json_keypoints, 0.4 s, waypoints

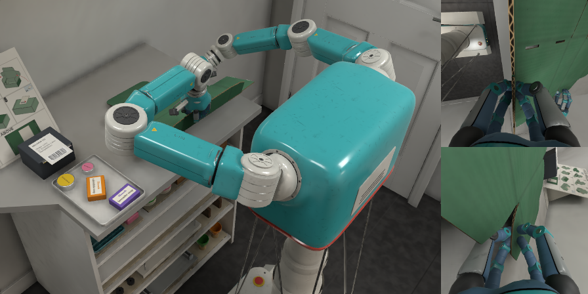R 658 -136 40, 32 81 -50, 90 -9 42, 11, tips 0 -10 123, 15 0 123, 0 15 124, -9 0 124. L 417 52 153, 16 -18 -97, 74 67 -1, 0, tips 0 7 123, 6 0 123, 0 -6 123, -8 0 122. Base. Camera -355 917 1164, 44 -56 -70, -77 -64 3
{"right": {"points": [619.7, -232.6, 99.2, 643.4, -134.2, 33.0, 671.6, -137.0, 46.2], "thumb": [0.0, -10.0, 123.1], "index": [14.7, 0.0, 123.3], "middle": [0.0, 14.6, 123.8], "ring": [-8.6, 0.0, 124.1]}, "left": {"points": [398.4, 74.3, 269.8, 424.7, 58.9, 153.3, 409.9, 45.5, 153.4], "thumb": [0.0, 7.0, 122.5], "index": [6.3, 0.0, 122.7], "middle": [0.0, -6.4, 122.7], "ring": [-8.2, 0.0, 122.1]}, "base": [0.0, 0.0, 0.000]}

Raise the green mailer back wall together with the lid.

{"right": {"points": [617.4, -231.3, 101.3, 651.6, -135.6, 36.8, 667.3, -135.0, 49.1], "thumb": [0.0, 18.9, 99.5], "index": [-24.1, 0.0, 89.5], "middle": [0.0, -25.4, 87.5], "ring": [29.4, 0.0, 84.6]}, "left": {"points": [390.0, 74.9, 221.9, 424.8, 58.6, 107.8, 410.0, 45.2, 106.9], "thumb": [0.5, -20.0, 100.8], "index": [-31.7, -1.0, 82.7], "middle": [2.0, 31.6, 82.7], "ring": [27.8, -1.0, 85.1]}}
